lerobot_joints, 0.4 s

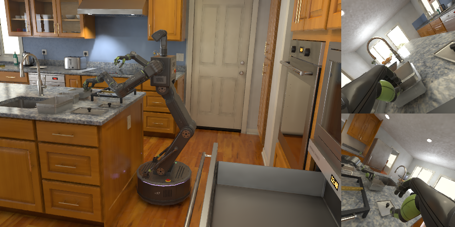R joints 53 53 -16 73 112 -75 -41, 564 -336 1170, 24 55 -80, 57 58 58, 35, tips 15 22 125, 24 71 126, 6 72 125, -10 40 66, -22 39 60. L joints 52 22 -51 87 5 -61 52, 677 105 1001, 46 -1 -89, -89 1 -46, 0, tips 15 -42 123, 21 -54 126, 3 -54 125, -12 -58 121, -27 -48 109. Torso joints 470. Base. Camera -519 2397 1487, 19 -95 -27, -98 -20 2
{"right_j1.pos": 53.2, "right_j2.pos": 53.2, "right_j3.pos": -15.5, "right_j4.pos": 72.6, "right_j5.pos": 112.0, "right_j6.pos": -75.4, "right_j7.pos": -41.1, "right_grip.pos": 36, "right_thumb_x.pos": 15.1, "right_thumb_y.pos": 21.6, "right_thumb_z.pos": 124.7, "right_index_x.pos": 24.0, "right_index_y.pos": 71.3, "right_index_z.pos": 125.8, "right_middle_x.pos": 6.0, "right_middle_y.pos": 71.5, "right_middle_z.pos": 125.2, "right_ring_x.pos": -9.7, "right_ring_y.pos": 40.1, "right_ring_z.pos": 66.2, "right_little_x.pos": -21.5, "right_little_y.pos": 39.0, "right_little_z.pos": 59.5, "left_j1.pos": 52.4, "left_j2.pos": 21.9, "left_j3.pos": -51.0, "left_j4.pos": 86.9, "left_j5.pos": 4.9, "left_j6.pos": -61.4, "left_j7.pos": 51.9, "left_grip.pos": 0, "left_thumb_x.pos": 15.0, "left_thumb_y.pos": -42.2, "left_thumb_z.pos": 122.8, "left_index_x.pos": 21.0, "left_index_y.pos": -53.7, "left_index_z.pos": 126.0, "left_middle_x.pos": 3.3, "left_middle_y.pos": -54.5, "left_middle_z.pos": 125.3, "left_ring_x.pos": -12.2, "left_ring_y.pos": -57.6, "left_ring_z.pos": 121.1, "left_little_x.pos": -26.8, "left_little_y.pos": -48.3, "left_little_z.pos": 108.9, "t1.pos": 470.3, "forward.pos": 0.0, "left.pos": 0.0, "turn_left.pos": 0.0}

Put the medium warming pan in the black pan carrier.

{"right_j1.pos": 53.0, "right_j2.pos": 53.2, "right_j3.pos": -15.4, "right_j4.pos": 72.8, "right_j5.pos": 112.1, "right_j6.pos": -75.4, "right_j7.pos": -41.2, "right_grip.pos": 37, "right_thumb_x.pos": 14.9, "right_thumb_y.pos": 21.5, "right_thumb_z.pos": 124.7, "right_index_x.pos": 23.9, "right_index_y.pos": 72.1, "right_index_z.pos": 125.8, "right_middle_x.pos": 6.0, "right_middle_y.pos": 72.0, "right_middle_z.pos": 125.2, "right_ring_x.pos": -9.8, "right_ring_y.pos": 40.5, "right_ring_z.pos": 65.7, "right_little_x.pos": -21.1, "right_little_y.pos": 39.1, "right_little_z.pos": 59.3, "left_j1.pos": 55.8, "left_j2.pos": 28.5, "left_j3.pos": -50.5, "left_j4.pos": 92.0, "left_j5.pos": 21.7, "left_j6.pos": -53.7, "left_j7.pos": 39.9, "left_grip.pos": 0, "left_thumb_x.pos": 21.0, "left_thumb_y.pos": -77.8, "left_thumb_z.pos": 101.0, "left_index_x.pos": 18.8, "left_index_y.pos": -28.9, "left_index_z.pos": 113.2, "left_middle_x.pos": 4.9, "left_middle_y.pos": -42.3, "left_middle_z.pos": 118.3, "left_ring_x.pos": -11.5, "left_ring_y.pos": -53.8, "left_ring_z.pos": 119.9, "left_little_x.pos": -27.1, "left_little_y.pos": -49.5, "left_little_z.pos": 109.7, "t1.pos": 471.2, "forward.pos": 0.1, "left.pos": 0.0, "turn_left.pos": 0.0}
